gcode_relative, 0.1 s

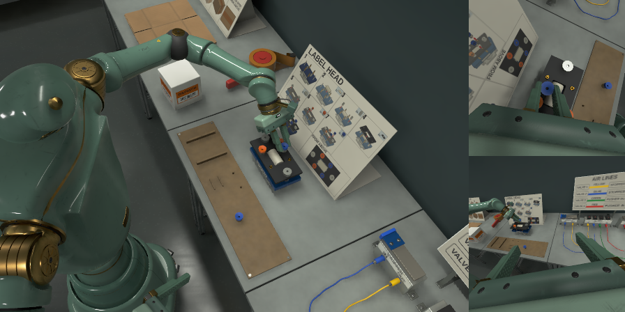R 416 -321 1262, 64 65 -41, 73 -68 5, 110. L 601 245 983, 35 -42 -83, -77 -64 0, 22. Base. Camera 473 -530 2000, -2 58 -81, 100 3 0

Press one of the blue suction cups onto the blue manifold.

T2 G91 G1 X0.0 Y0.0 Z0.0 A0.0 B0.0 C0.0 S0.0
